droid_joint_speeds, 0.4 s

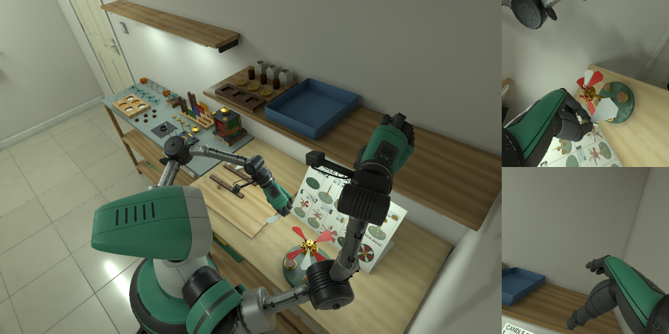R joints 122 32 -10 73 53 -100 21, 465 -302 711, 63 44 -64, 73 -4 68, 96, tips 15 -12 123, 21 106 124, 4 106 125, -13 107 122, -28 104 102. L joints 121 36 -96 107 121 -51 -43, 443 -49 239, 30 -11 -95, 24 97 -4, 0, tips 16 -38 124, 16 -53 126, 7 -44 67, -10 -42 59, -22 -40 53. Torso joints 227. Base. Camera -23 -514 1133, 43 58 -70, 75 -66 -9

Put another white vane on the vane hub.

[0.03, -0.01, -0.01, -0.02, 0.00, 0.00, 0.00, 0.00, 0.000, 0.000, 0.000, 0.000, 0.000, 0.000, 0.000, 0.000, 0.000, 0.000, 0.000, 0.000, 0.000, 0.000, 0.000, -0.34, -0.83, 0.34, -0.95, 0.48, -0.70, -1.21, 1.00, 0.000, 0.000, 0.000, 0.000, 0.000, 0.000, 0.000, 0.000, 0.000, 0.000, 0.000, 0.000, 0.000, 0.000, 0.000, -0.005, 0.000, 0.000, 0.000]
